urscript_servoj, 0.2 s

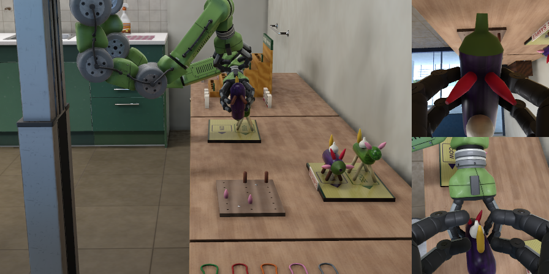R joints -14 2 56 83 151 147 158, 520 35 328, 25 54 -80, 97 -14 20, 22, tips 18 -19 131, 18 19 131, -18 19 131, -18 -19 131. L joints 5 7 29 71 111 -130 -124, 530 20 202, -1 -88 -47, 100 -4 6, 39, tips 19 27 146, 18 -28 146, -18 -29 146, -18 30 146. Torso joints 780. Base. Camera 357 -1936 646, 3 96 -27, 100 -3 0
servoj([-0.2499, 0.0308, 0.9690, 1.4555, 2.6277, 2.5734, 2.7586]) # right
rq_move(211) # right
set_thumb([0.018, -0.019, 0.131]) # right
set_index([0.018, 0.019, 0.131]) # right
set_middle([-0.018, 0.019, 0.131]) # right
set_ring([-0.018, -0.019, 0.131]) # right
servoj([0.0953, 0.1290, 0.5077, 1.2366, 1.9395, -2.2661, -2.1663]) # left
rq_move(176) # left
set_thumb([0.019, 0.027, 0.146]) # left
set_index([0.018, -0.028, 0.146]) # left
set_middle([-0.018, -0.029, 0.146]) # left
set_ring([-0.018, 0.030, 0.146]) # left
set_torso([0.780])
set_base([0.000, 0.000, 0.0000])

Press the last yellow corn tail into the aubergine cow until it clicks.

servoj([-0.2561, 0.0367, 1.0044, 1.4362, 2.5926, 2.6195, 2.7375]) # right
servoj([0.0955, 0.1291, 0.5081, 1.2364, 1.9404, -2.2665, -2.1652]) # left
rq_move(207) # left
set_thumb([0.019, 0.003, 0.138]) # left
set_index([0.017, 0.006, 0.132]) # left
set_middle([-0.019, 0.006, 0.130]) # left
set_ring([-0.019, -0.005, 0.133]) # left
set_base([0.000, 0.000, -0.0001])
